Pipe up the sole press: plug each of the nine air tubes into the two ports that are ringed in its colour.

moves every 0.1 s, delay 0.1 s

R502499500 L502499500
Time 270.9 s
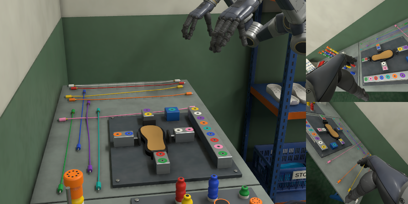C522 R548580630500600500413500451096t515488623i521606624m504606625r487607622l472604602e615587665 L556562508500600500587500549096t515512623i521394624m504394625r487393622l472396602e628565545

Lm500502500
Li498500500m500519499r500511501l500502501
R501499499 Li496500500m500544485r500542494l502524507
Li495500500m501555462r502564467l506554496
Lm502542456r503552448l507562468
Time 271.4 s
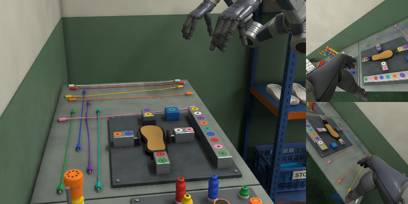C522 R548580630500600500413500451096t515488623i521606624m504606625r487607622l472604602e615587665 L556562508500600500587500549086t515512623i518395624m504427618r487422620l473410608e628565545

Li498500500m502519468r502523455l504538454
Lm501504487r501503476l502512463
Lm501501494l500499483
Lm500500495r500500497
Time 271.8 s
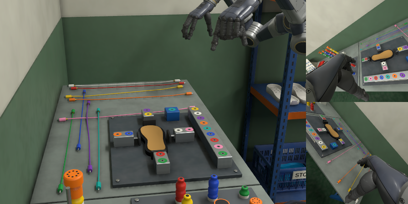C522 R548580629500600500413500451096t515488623i521606624m504606625r487607622l472604602e615587665 L556562508500600500587500549072t515512623i516395624m506456579r490460569l478461563e628565545

Rm500498500 Lr500500498
Ri498500500m500481499r500489501l500498501 Lm500500498
Ri496500500m500456485r500458494l502476507
Ri495500500m502444462r502436467l506446496
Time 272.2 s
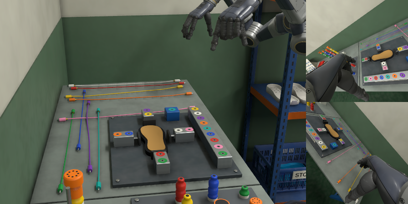C522 R548580629500600500413500451096t515488623i520606624m504595625r487600622l472603603e615587665 L556562508500600500587500549072t515512623i516394624m506456574r490460567l478461560e628565545

Rm502458456r503448447l507439468
Ri498500500m502482468r502476456l504462454
Rl502488463
Rm500499494l500500483
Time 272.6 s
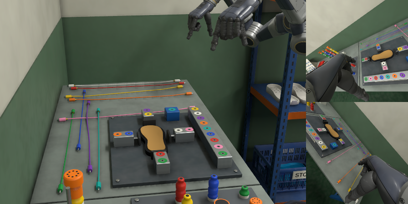C522 R548580629500600500413500451071t515488623i516604624m506544580r490539572l478538570e615587665 L556562508500600500587500549072t515512623i516394624m506456574r490460567l478461560e628565545

Rm500500496r500501495l501500494
R502496500r500501496 L501497499
R502490500m500500498e500491500 L502490499e500491499
R502483499e500484499 L502483499e500483500
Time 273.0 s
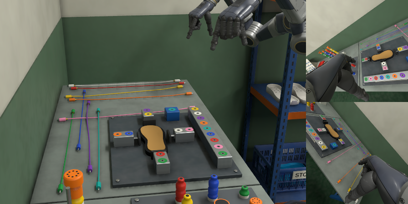C522 R548579630500600500413500451072t515488623i516605624m506544575r490540567l479539560e615586665 L556561508500600500587500549072t515512623i516394624m506456574r490460567l478461560e628564545

R502481499e500481499 L502481500e500481501
R502485499e500486500 L502485500e500486500
R501492500e500493500 Le500493500
L501498499
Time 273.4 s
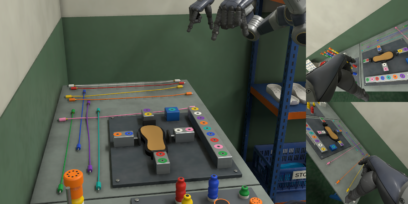C522 R548572629500600500413500451072t515488623i516605624m506544574r490540567l479539559e615579665 L556554508500600500587500549072t515512623i516394624m506456574r490460567l478461560e628557545

hold
hold
hold
hold
B503497499
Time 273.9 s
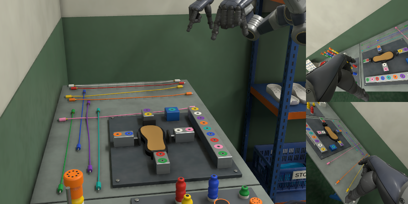C522 R548572630500600500413500451072t515488623i516605624m506544574r490540567l479539559e615579665 L556554508500600500587500549072t515512623i516394624m506456574r490460567l478461560e628557545

B510490498
B518481496
B525474494
B531468492
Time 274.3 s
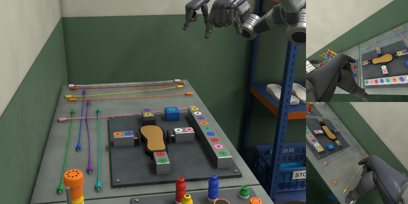C522 R542572633500600500412500452072t515488623i516605624m506544574r490540567l479539559e610579667 L549554510500600500587500548072t515512623i516394624m506456574r490460566l478461560e622557547

B536462491
B539457490
B542454489
B545453489
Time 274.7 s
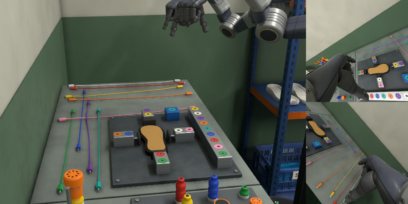C522 R520572644500600500411500454072t515488623i516605624m506544574r490540567l479539559e592579676 L524554522500600500589500546072t515512623i516394624m506456574r490460566l478461560e600557555

B546452489
B544453489
B542455489
B539458490
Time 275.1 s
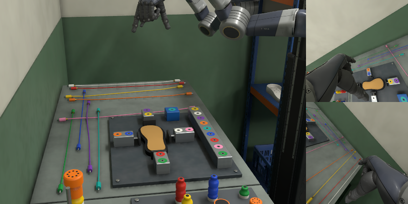C522 R493573660500600500409500458072t515488623i516605624m506544574r490540567l479539559e563579690 L491554538501600500591499543072t515512623i516394624m506456574r490460566l478461560e566557570

B535462491
B530468492
B524475494
B517483496
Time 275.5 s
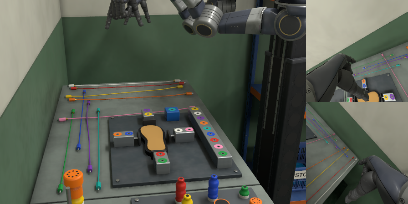C522 R478573671500600500408500460072t515488623i516605624m506544574r490540567l479539559e550579698 L474554548501600500591500540072t515512623i516394624m506456574r490460567l478461560e551557577

B510490498
hold
hold
hold
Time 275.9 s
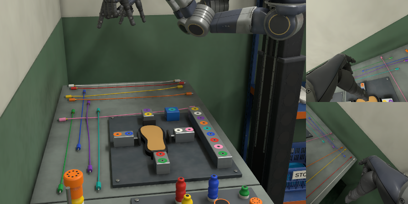C522 R474572673500600500408500460072t515488623i516605624m506544574r490540567l479539559e544579701 L469554550500600500592500540072t515512623i516394624m506456574r490460566l478461560e544557580

hold
hold
hold
hold
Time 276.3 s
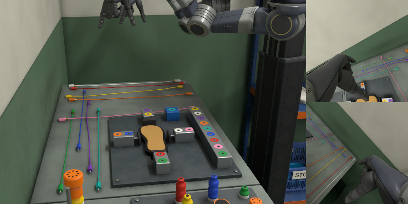C522 R473572673500600500408500460072t515488623i516605624m506544574r490540567l479539559e544579701 L469554551501600500592500540072t515512623i516394624m506456574r490460566l478461560e544557580

hold
hold
L501499499
L499497497499500501500
